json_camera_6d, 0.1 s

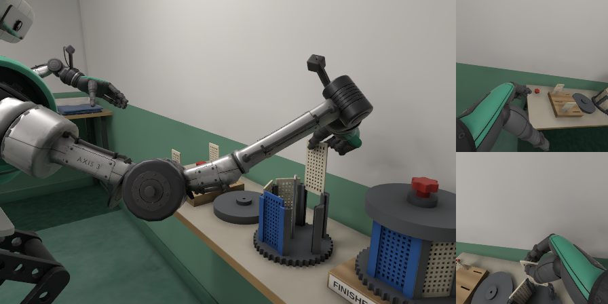R 196 -17 732, -38 48 79, 85 -16 51, 0, tips 15 37 124, 24 52 125, 6 52 125, -10 43 56, -22 42 51. L -412 -172 1145, 53 77 -36, -71 18 -68, 96, tips 15 12 123, 21 -106 124, 4 -106 125, -13 -107 122, -28 -104 102. Base. Camera 413, -1 -96 -28
{"right": {"position": [0.196, -0.017, 0.732], "rotation": [-0.373, -0.862, 0.344, 0.845, -0.163, 0.509], "gripper": 0.000, "thumb": [0.015, 0.037, 0.124], "index": [0.024, 0.052, 0.125], "middle": [0.006, 0.052, 0.125], "ring": [-0.010, 0.043, 0.056], "little": [-0.022, 0.042, 0.051]}, "left": {"position": [-0.412, -0.172, 1.145], "rotation": [0.459, -0.613, -0.643, -0.714, 0.176, -0.677], "gripper": 0.096, "thumb": [0.015, 0.012, 0.123], "index": [0.021, -0.106, 0.124], "middle": [0.004, -0.106, 0.125], "ring": [-0.013, -0.107, 0.122], "little": [-0.028, -0.104, 0.102]}, "base": [0.000, 0.000, 0.000]}

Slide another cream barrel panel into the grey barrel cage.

{"right": {"position": [0.197, 0.009, 0.740], "rotation": [-0.379, -0.857, 0.348, 0.840, -0.161, 0.517], "gripper": 0.000, "thumb": [0.016, 0.044, 0.121], "index": [0.023, 0.048, 0.123], "middle": [0.006, 0.049, 0.124], "ring": [-0.010, 0.043, 0.056], "little": [-0.021, 0.041, 0.051]}, "left": {"position": [-0.412, -0.171, 1.145], "rotation": [0.459, -0.613, -0.643, -0.714, 0.176, -0.677], "gripper": 0.096, "thumb": [0.015, 0.012, 0.123], "index": [0.021, -0.106, 0.124], "middle": [0.004, -0.106, 0.125], "ring": [-0.013, -0.107, 0.122], "little": [-0.028, -0.104, 0.102]}, "base": [0.000, 0.000, 0.000]}
